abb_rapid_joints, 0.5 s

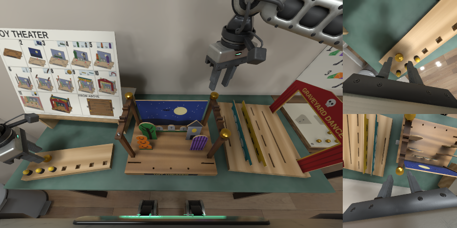R joints 93 39 -81 103 -85 100 -139, 434 -150 271, 0 0 -100, -39 92 0, 38. L joints 92 100 -117 110 -99 66 -37, 279 482 77, 0 0 -100, -76 -65 0, 40. Torso joints 420. Base. Head 0 52. Camera 115 0 526, 61 0 -79, 0 -100 0
T_ROB_R: MoveAbsJ [92.8,39.2,-81.3,102.7,-85.4,100.0,-139.0], vmax, fine, tool0;
T_ROB_R: g_MoveTo 37.9;
T_ROB_L: MoveAbsJ [91.8,99.7,-117.1,109.8,-99.3,66.2,-37.0], vmax, fine, tool0;
T_ROB_L: g_MoveTo 39.8;
Set_torso [420.3];
Set_base [0.0,0.0,0.0];
Set_head [0.1,52.1];

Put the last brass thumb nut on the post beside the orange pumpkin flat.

T_ROB_R: MoveAbsJ [90.8,39.3,-82.1,102.5,-87.5,98.3,-146.6], vmax, fine, tool0;
Set_base [0.0,0.1,0.0];
Set_head [0.0,52.0];
